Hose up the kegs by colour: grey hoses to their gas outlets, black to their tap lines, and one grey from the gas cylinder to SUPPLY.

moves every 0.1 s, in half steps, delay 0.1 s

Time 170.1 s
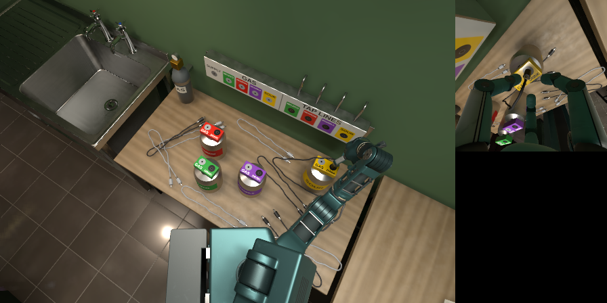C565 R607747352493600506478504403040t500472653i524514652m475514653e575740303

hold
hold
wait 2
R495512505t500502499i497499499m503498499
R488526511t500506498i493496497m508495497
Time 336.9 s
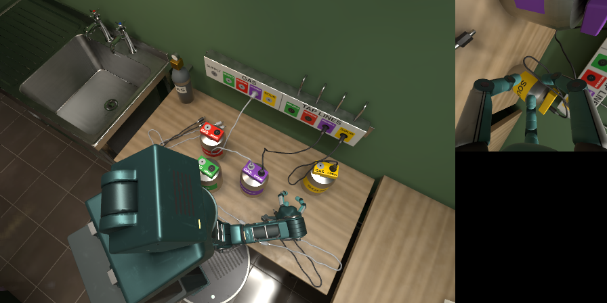C565 R555780321521563575531423556042t500471653i525515652m474515652e485745283

R457576403446448507500
R460568406446448517500
R463562410448448525500
R467554419453450528500
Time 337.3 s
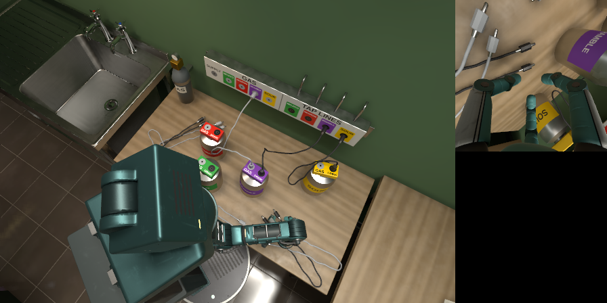C565 R545796300493586550508451587042t500471653i525515652m474515652e485745283

R471546428459454527500
R478536443466464523500
R484526460475472517500
R491518475484482511500
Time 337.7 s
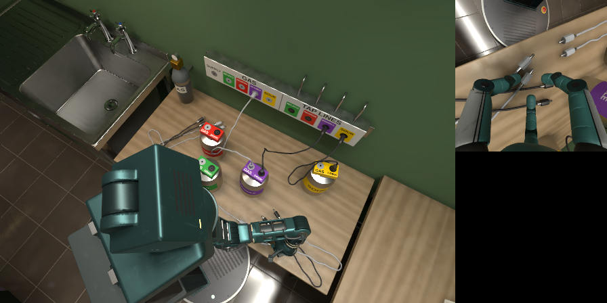C565 R539804285466592520488475596042t500471653i525515652m474515652e490744284

R495510487491490506500
hold
hold
hold
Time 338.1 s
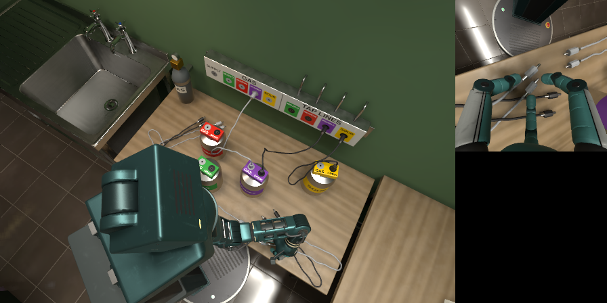C565 R538806282461591512482480596042t500471653i525515652m474515652e492743284

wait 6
R505510493500494500500
R509520486500488500500
R510524482500486500500
R509524484500488500500
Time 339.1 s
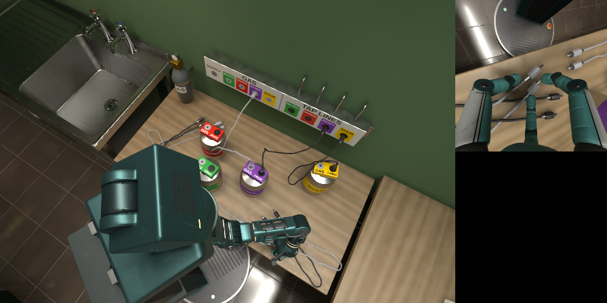C565 R539808281461591510479480596042t500471653i525515652m474515652e493743284

R506526491500492500500
R502530498
R500526500
R500518502
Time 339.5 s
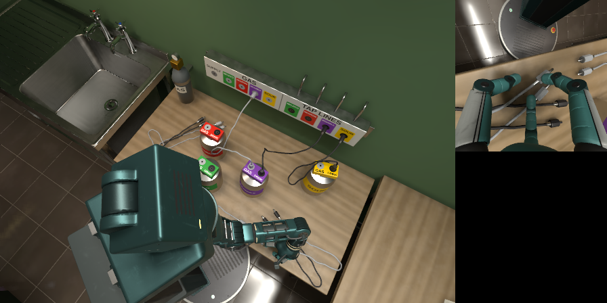C565 R540815279460591508473480594042t500471653i525515652m474515652e495743284

R502508510
R504502520
R504502528
R505498525
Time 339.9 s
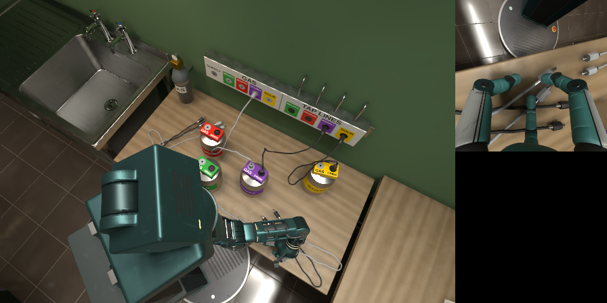C565 R540816281460591508473480594042t500471653i525515652m474515652e495743285

R503484516
R501470506t500503500i498499500m502499500
R496464499t500505500i496498500m504498500
R491466498t500505500
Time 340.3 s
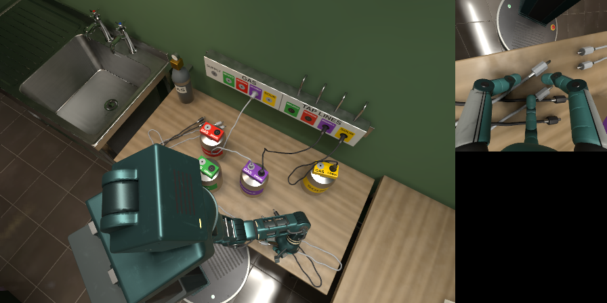C565 R541813284460591508473480594041t500472653i525514652m475515652e495742286

R489472498t500505500i496498500m504498500
R489476498i496498500m504498500
Rt500501500i499500500m501499500
R498494500t500508497i491495496m509495496
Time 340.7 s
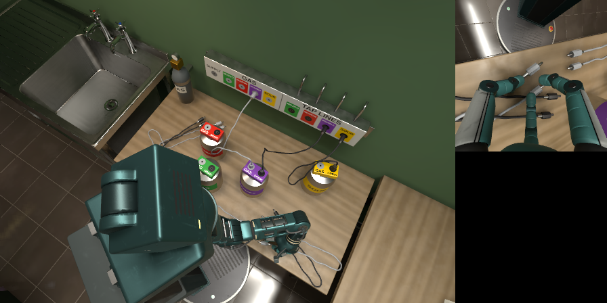C565 R539807284460591508473480594030t500478653i520512652m479512652e493743285

Rt500501500i499499500m501499500
Rt500505498i494497498m505497498
Rt500496501i503501502m498501502
Rm498501502
hold
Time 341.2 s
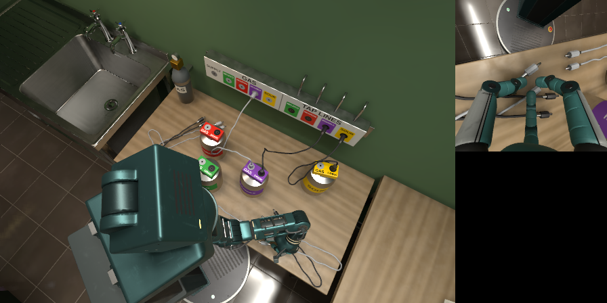C565 R539806284460591508473480594019t500482651i515509651m484509651e492743285

hold
R491514498
R483526495
R478530492
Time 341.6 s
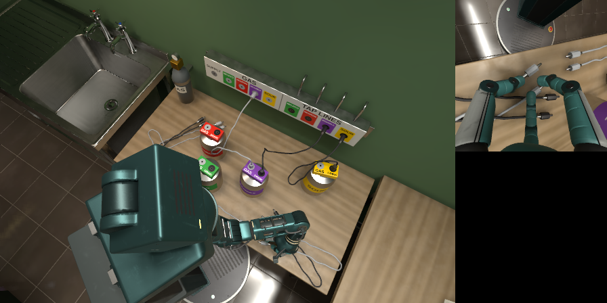C565 R538808284460591508473480594026t500479652i518511652m482510653e492743285

R482528493
R489528496
R494530499
R500528500
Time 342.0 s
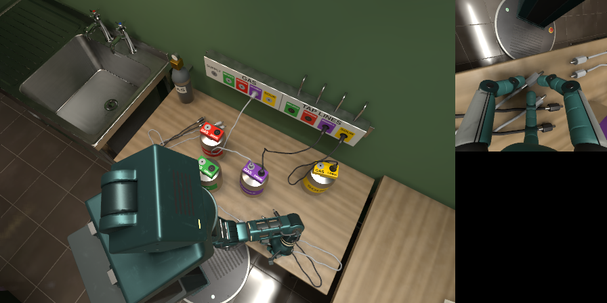C565 R535814282460591508473480594026t500479652i518511652m482510653e489744284

R500524500
R494520501
R489518504
R485516507i497498502
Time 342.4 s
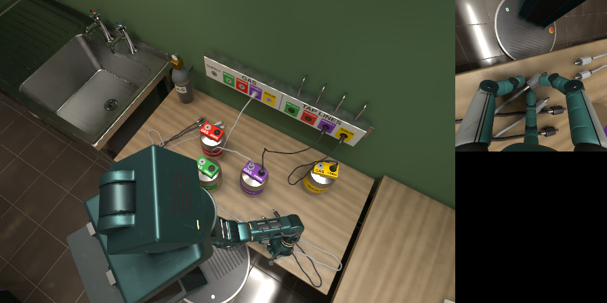C565 R535816282459591508473479594027t500479652i521512651m482510653e491744285

R485514507
R493510504500500498500i493496500
R494510501500500502500t500502500i494497498m504498499
R496510501502500510500t500504499i492495496m507496497
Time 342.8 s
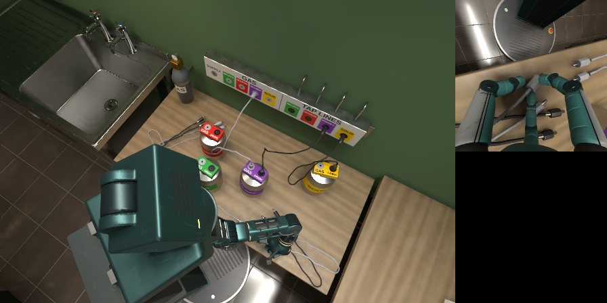C565 R533817283458590508473479594026t500480652i521512653m483510652e489744284

R496510503506502517500
R498510502507502525500t500502499
R500510502506500531500
R502508502507500535500t500501500i493496497m505497497
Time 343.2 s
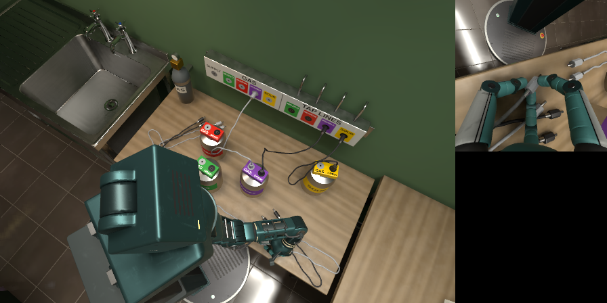C565 R532817283447584511477473593020t500484650i519511651m486508651e496743285

R500508502509500533500t500501500i492496497m506496497
R498506502506500521500t500502500i492496497m507496497
Rt500503500i492496497m509495496
Rt500504499i492496496m510495495
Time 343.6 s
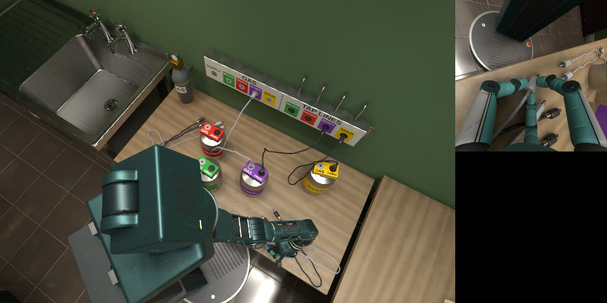C565 R533817283432572514482466592017t500484650i516509651m486508651e512736286

Ri491495495m510494494
hold
hold
R496502501t500507497i488494494m513492492
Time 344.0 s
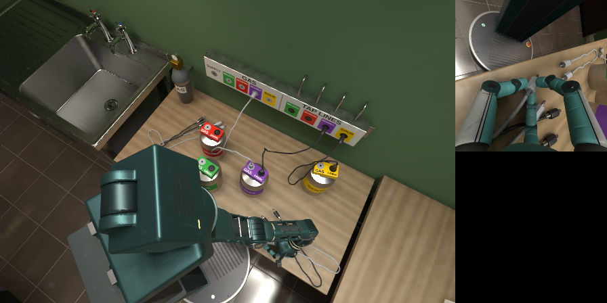C565 R533817283432572514482466592016t500485650i516509650m487508650e512736286

R496496503i487493494m514492492
R496486503t500508496i486493493m515491491
R498476500t500510496i486493493m516491491
R500470500t500511495i486492492m516490490
